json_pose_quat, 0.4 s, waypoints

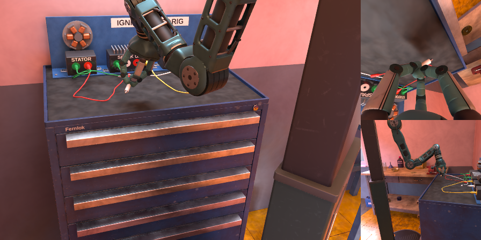R 452 -90 1025, 30 20 -93, 26 92 28, 3, tips 0 -7 151, -9 -5 133, -10 6 151. Base. Camera -199 643 1418, 48 -74 -47, -83 -56 5
{"arm": {"position": [0.452, -0.090, 1.025], "rotation": [0.135, 0.152, 0.972, 0.122], "gripper": 0.003, "thumb": [0.000, -0.007, 0.151], "index": [-0.009, -0.005, 0.133], "middle": [-0.010, 0.006, 0.151]}, "base": [0.000, 0.000, 0.000]}

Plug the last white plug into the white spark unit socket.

{"arm": {"position": [0.454, -0.106, 1.030], "rotation": [0.233, 0.331, 0.892, 0.200], "gripper": 0.000, "thumb": [-0.001, 0.001, 0.147], "index": [-0.010, -0.005, 0.134], "middle": [-0.004, 0.005, 0.148]}}
